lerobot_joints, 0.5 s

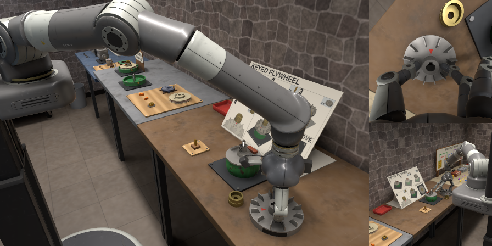R joints 56 78 24 52 -44 65 -104, 573 -507 45, 3 3 -100, 62 78 4, 49, tips 0 -37 176, 30 121 160, 0 35 178, -30 124 157. Torso joints 901. Base. Camera 135 -928 606, 35 81 -47, 90 -43 -6
{"j1.pos": 56.2, "j2.pos": 77.6, "j3.pos": 24.3, "j4.pos": 51.6, "j5.pos": -43.9, "j6.pos": 65.0, "j7.pos": -104.1, "grip.pos": 32, "thumb_x.pos": 0.0, "thumb_y.pos": -37.3, "thumb_z.pos": 175.7, "index_x.pos": 30.3, "index_y.pos": 121.0, "index_z.pos": 160.3, "middle_x.pos": 0.0, "middle_y.pos": 35.3, "middle_z.pos": 178.1, "ring_x.pos": -30.3, "ring_y.pos": 124.3, "ring_z.pos": 156.9, "t1.pos": 901.3, "forward.pos": 0.0, "left.pos": 0.0, "turn_left.pos": 0.0}

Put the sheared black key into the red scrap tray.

{"j1.pos": 56.7, "j2.pos": 73.0, "j3.pos": 24.4, "j4.pos": 54.6, "j5.pos": -43.5, "j6.pos": 67.0, "j7.pos": -104.6, "grip.pos": 18, "thumb_x.pos": 0.0, "thumb_y.pos": -25.3, "thumb_z.pos": 175.7, "index_x.pos": 30.3, "index_y.pos": 125.0, "index_z.pos": 157.3, "middle_x.pos": 0.0, "middle_y.pos": 23.1, "middle_z.pos": 178.1, "ring_x.pos": -30.3, "ring_y.pos": 123.8, "ring_z.pos": 157.5, "t1.pos": 901.4, "forward.pos": 0.2, "left.pos": 0.0, "turn_left.pos": 0.0}
